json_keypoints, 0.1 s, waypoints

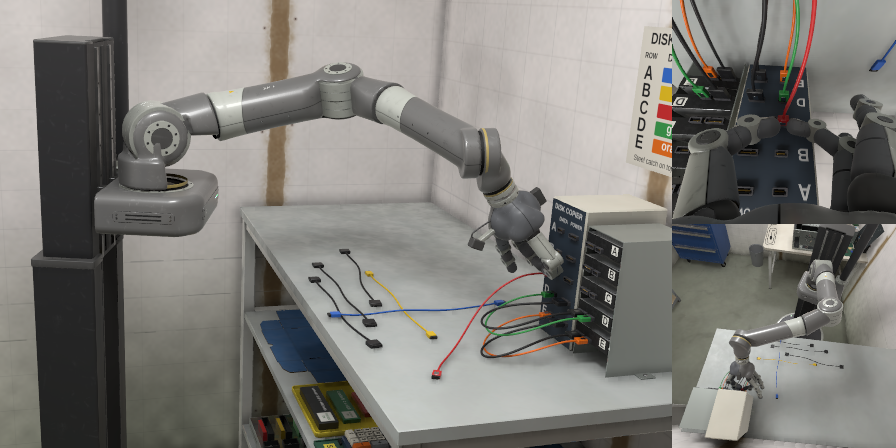R 828 -140 137, 56 17 -81, -29 96 0, 7, tips 0 -17 158, 30 95 177, 0 13 161, -30 95 176. Base. Camera 432 -1663 613, 0 97 -26, 100 2 5
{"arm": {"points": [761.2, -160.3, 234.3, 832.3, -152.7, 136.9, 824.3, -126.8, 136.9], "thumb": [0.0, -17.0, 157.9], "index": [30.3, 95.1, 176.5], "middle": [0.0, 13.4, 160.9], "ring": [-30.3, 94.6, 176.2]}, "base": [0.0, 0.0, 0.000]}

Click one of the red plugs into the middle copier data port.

{"arm": {"points": [760.6, -159.2, 234.8, 830.5, -149.5, 137.2, 824.7, -130.3, 137.0], "thumb": [0.0, -16.0, 157.9], "index": [30.3, 94.8, 176.7], "middle": [0.0, 12.4, 160.9]}, "base": [0.5, 0.0, 0.001]}
